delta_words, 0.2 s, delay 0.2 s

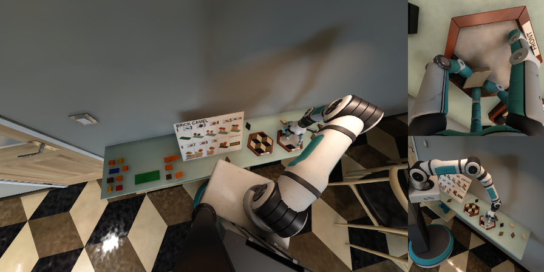R 625 908 426, 0 100 0, -98 0 -22, 32, tips 0 -26 133, 90 -30 145, 14 19 133, -13 19 133, -89 -29 145. Base. Camera 937, 0 91 41, 100 0 0

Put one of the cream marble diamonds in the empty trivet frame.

R left 1 down 1 away 2 open 2t500499500i500500500m501501500r500501500l500500500
